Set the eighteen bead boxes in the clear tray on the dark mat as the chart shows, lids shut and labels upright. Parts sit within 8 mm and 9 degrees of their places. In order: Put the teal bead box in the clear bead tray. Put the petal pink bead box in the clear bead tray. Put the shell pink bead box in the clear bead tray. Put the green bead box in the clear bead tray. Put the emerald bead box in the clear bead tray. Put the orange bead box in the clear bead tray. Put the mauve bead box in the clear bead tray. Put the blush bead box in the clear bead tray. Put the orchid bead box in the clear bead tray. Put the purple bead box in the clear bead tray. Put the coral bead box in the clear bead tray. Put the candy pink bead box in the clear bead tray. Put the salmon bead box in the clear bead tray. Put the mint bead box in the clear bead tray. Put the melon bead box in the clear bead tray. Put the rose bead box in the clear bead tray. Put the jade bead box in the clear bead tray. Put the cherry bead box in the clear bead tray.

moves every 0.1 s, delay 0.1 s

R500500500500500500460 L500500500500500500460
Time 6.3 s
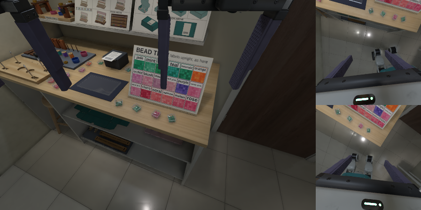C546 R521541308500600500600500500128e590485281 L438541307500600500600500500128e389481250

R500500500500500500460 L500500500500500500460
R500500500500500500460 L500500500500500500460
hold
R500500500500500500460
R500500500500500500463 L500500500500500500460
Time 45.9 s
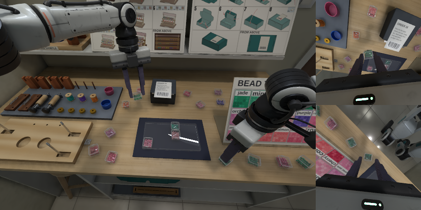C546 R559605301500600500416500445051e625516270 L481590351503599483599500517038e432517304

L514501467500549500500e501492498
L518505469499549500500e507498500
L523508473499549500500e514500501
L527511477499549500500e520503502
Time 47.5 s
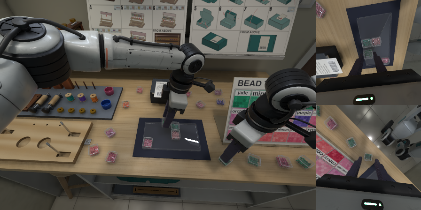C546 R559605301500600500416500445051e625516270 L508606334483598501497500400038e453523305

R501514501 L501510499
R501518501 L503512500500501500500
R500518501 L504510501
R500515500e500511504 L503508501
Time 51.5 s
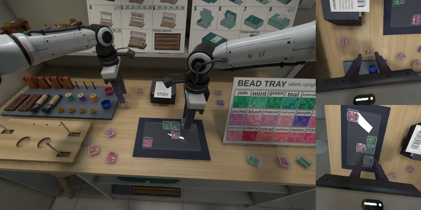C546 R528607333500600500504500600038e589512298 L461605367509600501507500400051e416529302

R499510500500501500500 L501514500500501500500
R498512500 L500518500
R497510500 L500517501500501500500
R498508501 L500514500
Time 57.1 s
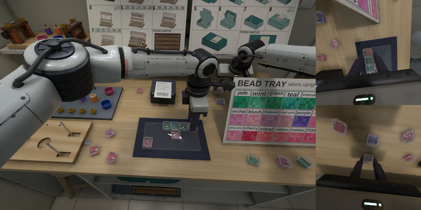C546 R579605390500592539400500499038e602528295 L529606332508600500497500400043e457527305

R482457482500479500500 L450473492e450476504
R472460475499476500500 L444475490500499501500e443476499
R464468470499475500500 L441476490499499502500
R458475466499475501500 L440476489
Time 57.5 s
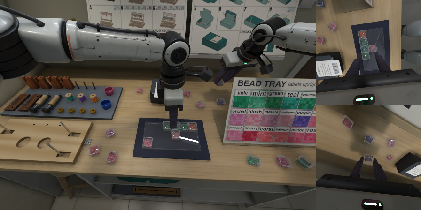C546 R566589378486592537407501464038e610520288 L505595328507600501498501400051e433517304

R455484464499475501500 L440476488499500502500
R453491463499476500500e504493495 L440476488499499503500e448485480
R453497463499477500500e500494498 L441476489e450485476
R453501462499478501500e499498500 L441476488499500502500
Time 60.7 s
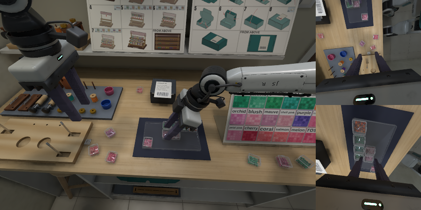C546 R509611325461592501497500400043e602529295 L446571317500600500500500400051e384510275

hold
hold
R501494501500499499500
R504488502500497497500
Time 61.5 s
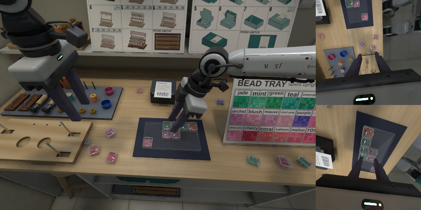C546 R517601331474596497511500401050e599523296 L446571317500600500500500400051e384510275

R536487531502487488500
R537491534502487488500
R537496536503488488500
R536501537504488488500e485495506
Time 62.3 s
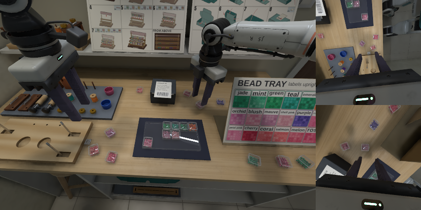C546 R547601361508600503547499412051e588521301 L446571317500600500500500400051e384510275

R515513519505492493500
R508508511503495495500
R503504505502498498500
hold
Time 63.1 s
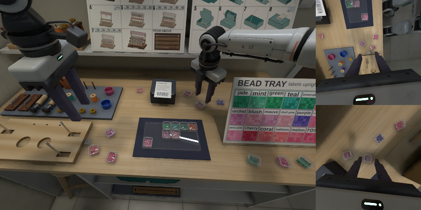C546 R552606367515599509554500416051e586524302 L446571317500600500500500400051e384510275

R499518501
R499517501
R499514500
R500510500
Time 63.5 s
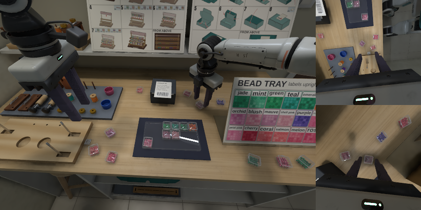C546 R551613367515599509554500416051e585528303 L446571317500600500500500400051e384510275

R500506500
R500503500500500500483
hold
hold
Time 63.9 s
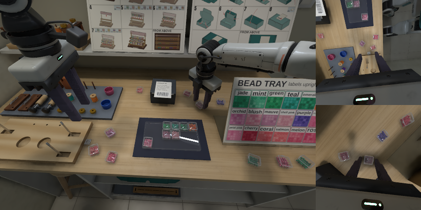C546 R551615367515599509554500416047e584529303 L446571317500600500500500400051e384510275

hold
hold
R501500500500500500493
R500498500
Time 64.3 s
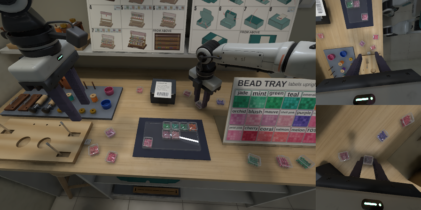C546 R551615367515599509554500416038e585529303 L446571317500600500500500400051e384510275

R499492500500500500504
R498485499
R494476495500501500500
R487469489500502500500
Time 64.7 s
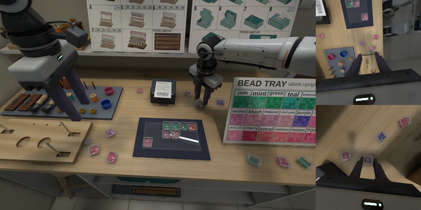C546 R549606366515598509553500415038e585525302 L446571317500600500500500400051e384510275

R476467481500505500500
R466472473500508500500
R459480466499511500500e484481501
R455488462499513500500
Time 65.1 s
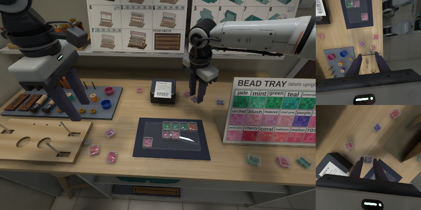C546 R534596353516598507541500409038e582517302 L446571317500600500500500400051e384510275

R453496460500514500500
R452502460500515500500
R453507462499516500500
R454512464499516500500
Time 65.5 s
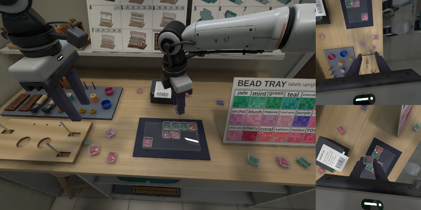C546 R516596338518598504522500402038e570514303 L446571317500600500500500400051e384510275

R457518468500516501500
R463521475500516501500
R476519485500512501500
R488514493500508501500
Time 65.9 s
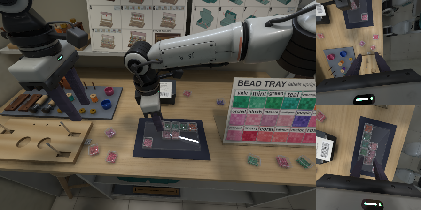C546 R500605326518598500500500400038e557518305 L446571317500600500500500400051e384510275

R495508498
hold
hold
hold
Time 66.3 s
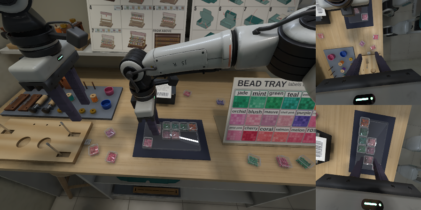C546 R499607326517599499497500400038e556519305 L446571317500600500500500400051e384510275

hold
R500505500
R500510499e497501500
R501511497
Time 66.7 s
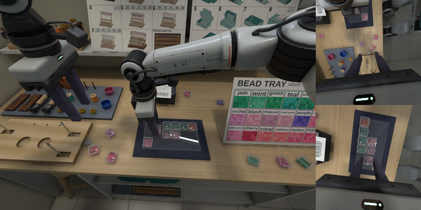C546 R499609326517598499497500400038e556520305 L446571317500600500500500400051e384510275

R502509497
R503508498
R501507500
R500504500
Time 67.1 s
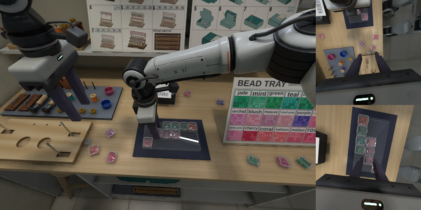C546 R500613325517599499497500400038e556521305 L446571317500600500500500400051e384510275

R500502500500500500510
R500501500500500500505
hold
hold
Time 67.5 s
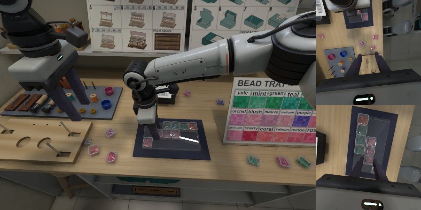C546 R500613325517599499497500400038e556521305 L446571317500600500500500400051e384510275

hold
hold
R500499500 L500501500500501500500
R502494501 L502504501500505500500
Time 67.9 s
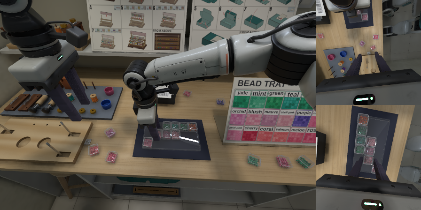C546 R500613325517599499497500400043e556521305 L446571317500600500499500400051e384510275

R507487504 L504509503500510501500
R519483513500501501500 L507521507500517502500
R531483522500502502508 L509534511501523503500
R541488530500502503500 L510544514501528503500e511513517
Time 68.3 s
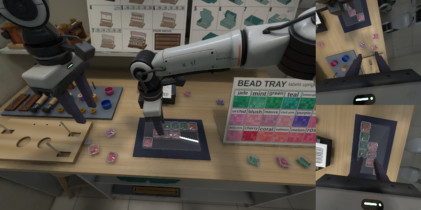C546 R510606332515599499495500400043e564518305 L450583320497600501470500405051e386513280

R546492535500502502500 L509547515501532503500
R548497538500502502500 L507545515502531503500
R548500540500502502500 L505540513503527502500
R549502540 L503528509502519501500
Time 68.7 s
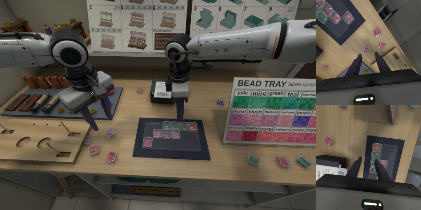C546 R531604349511599499492500400051e578520303 L452602326494600505432499426051e391521287

R549503539500501501500 L501517504501511500500
R549504538501501502500 L500508502
R549503537501501502500 L500503500501501500500
R551502534
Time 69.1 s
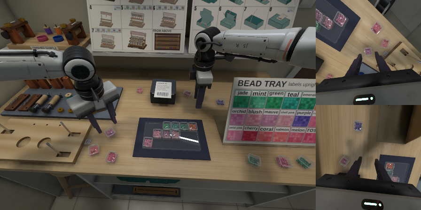C546 R550606364508600498491499400051e584525303 L452605327494600506428500431051e391523288

R553502529
R552499520
R547497511
R534496503
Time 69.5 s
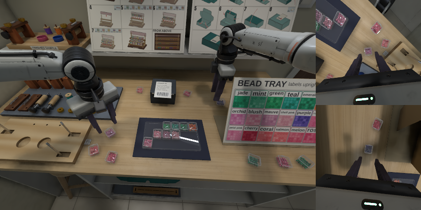C546 R574605373508600499491499400051e586529302 L452605327494600507428500431051e391523288

R520497498
R509497498
hold
hold
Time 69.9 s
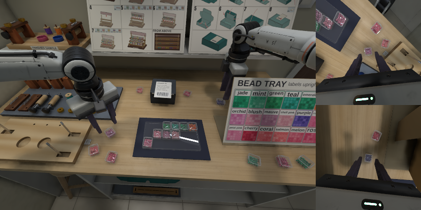C546 R578605373509600499491500400051e590528301 L452605327494600507428500431051e391523288

hold
hold
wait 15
L500501500
L500507500
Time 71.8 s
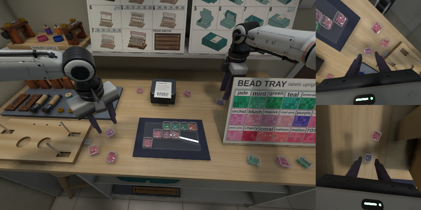C546 R578605373509600499491500400051e590528301 L452605327494600506428500431051e391523288

L500513501500501500500e502503502
L500517501e503504503
L500517501
L499515500
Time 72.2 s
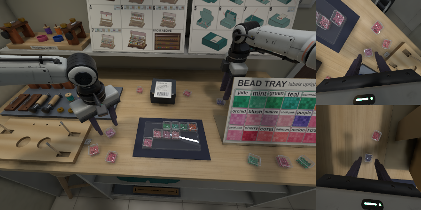C546 R578605373509600499491500400051e590528301 L452611327494600506427500432051e392525289

L499511499
L500506500
L500502500500500500479
hold
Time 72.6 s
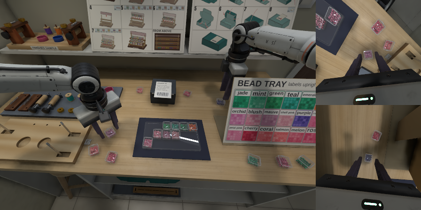C546 R578605373509600499491500400051e590528301 L452615327494600506427500432051e392527289

L500500500
hold
hold
hold
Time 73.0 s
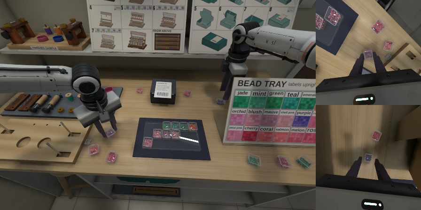C546 R578605373509600499491500400051e590528301 L452615327494600507427500432034e392527289

L500499500
L500494500500497500494
L500487500500493500500
L501477500500483500500
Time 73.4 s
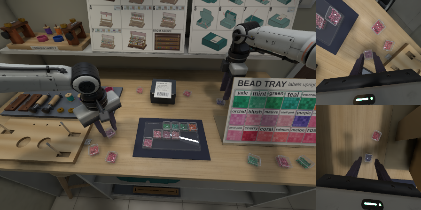C546 R578605373509600499491500400051e590528301 L452612327494600506431500428034e392526289

L502470500500472500500
L507469501499463500500e511483505
L514473502499457500500e517483509
L521478502500455500500e520487511
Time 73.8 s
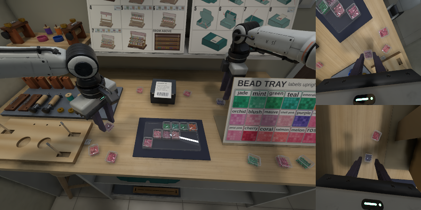C546 R578605373509600499491500400051e590528301 L454601328492600503469500405034e396519291

L525484502500455500500e524490513
L529490502500455500500e527492514
L532496501500455500500e528493513
L534501500500455500500
